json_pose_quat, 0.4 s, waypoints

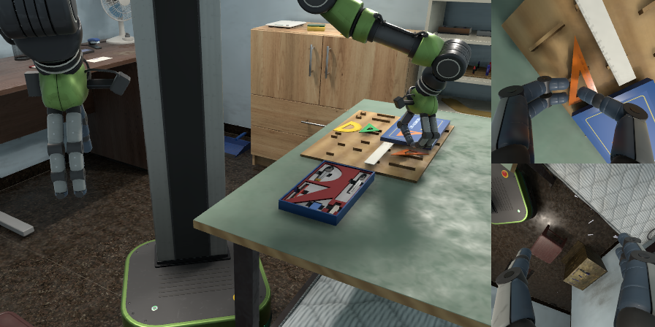R 658 -176 979, 0 0 -100, 100 0 0, 126, tips 0 -75 146, 12 74 147, -12 74 147. L 292 565 796, 12 -11 -99, -98 -15 -10, 11, tips 0 15 130, 12 -14 131, -12 -14 131. Base. Camera 1288 -44 1247, -90 16 -41, 18 98 -1
{"right": {"position": [0.658, -0.176, 0.979], "rotation": [0.001, -0.707, -0.707, 0.002], "gripper": 0.126, "thumb": [0.000, -0.075, 0.146], "index": [0.012, 0.074, 0.147], "middle": [-0.012, 0.074, 0.147]}, "left": {"position": [0.292, 0.565, 0.796], "rotation": [0.003, 0.755, -0.651, 0.082], "gripper": 0.011, "thumb": [0.000, 0.015, 0.130], "index": [0.012, -0.014, 0.131], "middle": [-0.012, -0.014, 0.131]}, "base": [0.000, 0.000, 0.000]}

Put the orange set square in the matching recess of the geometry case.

{"right": {"rotation": [0.001, -0.707, -0.707, 0.001]}, "left": {"position": [0.292, 0.564, 0.774], "gripper": 0.014, "thumb": [0.000, 0.016, 0.129], "middle": [-0.012, -0.015, 0.130]}}
